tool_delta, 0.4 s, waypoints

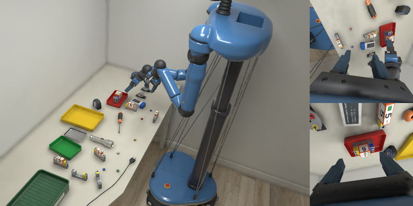R -48 1218 1765, -53 84 12, -30 -5 -95, 94. L 95 1076 1580, -19 95 25, -70 -31 64, 57. Base. Camera 2158, 7 60 79, 99 -12 0

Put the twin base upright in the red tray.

R498507479500505499500 L508498500500501500500 B500500500
